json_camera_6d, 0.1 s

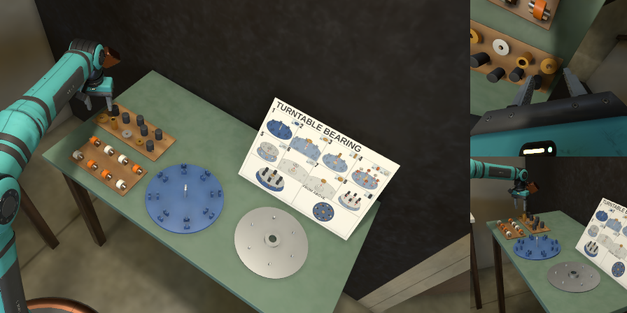R -470 -174 1242, -14 57 81, -99 -3 -14, 58. Camera 1847, 14 -58 -81
{"arm": {"position": [-0.470, -0.174, 1.242], "rotation": [0.059, 0.819, -0.571, -0.989, -0.030, -0.144], "gripper": 0.058}}

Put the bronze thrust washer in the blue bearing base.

{"arm": {"position": [-0.471, -0.170, 1.249], "rotation": [0.059, 0.819, -0.571, -0.989, -0.030, -0.145], "gripper": 0.058}}
